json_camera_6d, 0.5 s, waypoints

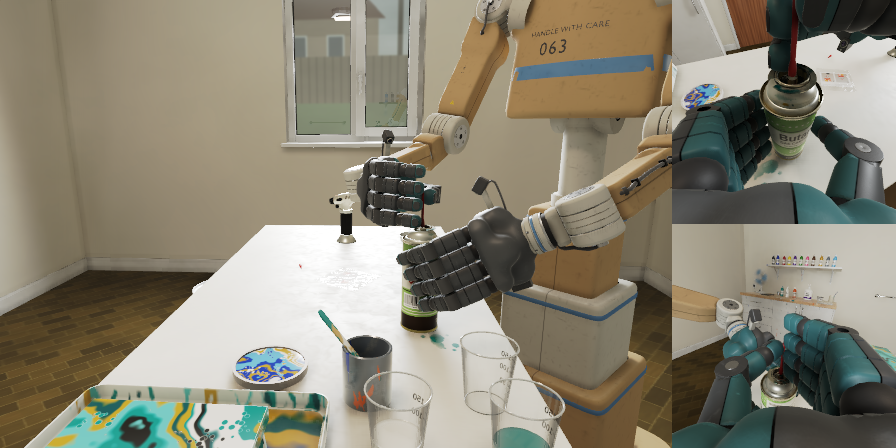R 143 -49 796, 32 17 -93, -95 0 -32, 0, tips 0 -14 181, 43 10 184, 14 10 184, -14 10 184, -43 10 184. L 159 86 796, -77 37 52, 48 -20 86, 59, tips 0 52 180, 43 -32 183, 14 -33 183, -14 -32 183, -43 -32 183. Camera 365, -1 -98 -22
{"right": {"position": [0.143, -0.049, 0.796], "rotation": [0.058, -0.985, -0.160, -0.947, -0.004, -0.322], "gripper": 0.000, "thumb": [0.000, -0.014, 0.181], "index": [0.043, 0.010, 0.184], "middle": [0.014, 0.010, 0.184], "ring": [-0.014, 0.010, 0.184], "little": [-0.043, 0.010, 0.184]}, "left": {"position": [0.159, 0.086, 0.796], "rotation": [-0.418, -0.908, 0.023, 0.477, -0.198, 0.857], "gripper": 0.059, "thumb": [0.000, 0.052, 0.180], "index": [0.043, -0.032, 0.183], "middle": [0.014, -0.033, 0.183], "ring": [-0.014, -0.032, 0.183], "little": [-0.043, -0.032, 0.183]}}

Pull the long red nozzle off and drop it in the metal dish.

{"right": {"position": [0.143, -0.048, 0.796], "rotation": [0.057, -0.985, -0.161, -0.947, -0.002, -0.322], "gripper": 0.000, "thumb": [0.000, 0.006, 0.170], "index": [0.043, 0.000, 0.180], "middle": [0.014, 0.000, 0.180], "ring": [-0.014, 0.000, 0.180], "little": [-0.043, 0.000, 0.180]}, "left": {"position": [0.159, 0.087, 0.797], "rotation": [-0.415, -0.909, 0.027, 0.477, -0.193, 0.857], "gripper": 0.044, "thumb": [0.000, 0.036, 0.178], "index": [0.043, -0.025, 0.181], "middle": [0.014, -0.025, 0.181], "ring": [-0.014, -0.025, 0.181], "little": [-0.043, -0.025, 0.181]}}
